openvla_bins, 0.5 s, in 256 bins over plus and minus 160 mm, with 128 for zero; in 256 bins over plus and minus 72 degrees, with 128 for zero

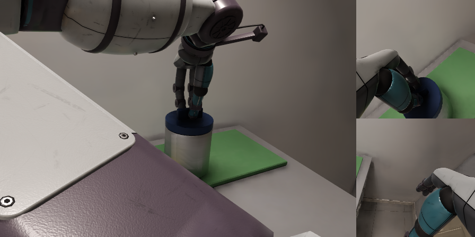R 580 -110 578, -5 92 39, -2 -39 92, 119, tips 21 -14 152, 30 130 154, 6 130 155. L 29 -24 717, -6 91 40, 28 40 -87, 6, tips 22 -42 153, 31 -69 155, 5 -68 154. Base. Camera 423, 5 -92 -39

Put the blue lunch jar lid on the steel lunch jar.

128 128 128 128 128 128 255 128 128 128 128 128 128 128 128 128 128 128 128 127 155 140 0 128 128 128 128 128 128 128 128 128 128 128 128
